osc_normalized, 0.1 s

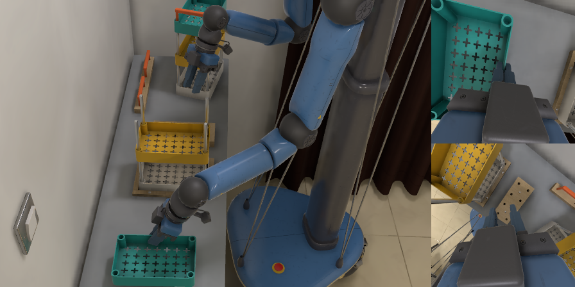R 387 -86 233, 33 23 -91, 58 -82 0, 30. L 538 352 66, 46 -7 -88, -14 -99 0, 6. Base. Camera 532 1216 1264, -12 -71 -70, -99 14 3

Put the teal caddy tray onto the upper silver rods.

[0.000, 0.000, 0.000, 0.000, 0.000, 0.000, 0.35, 0.000, 0.001, 0.149, 0.005, -0.002, -0.006, 1.00, 0.000, 0.000, 0.000]
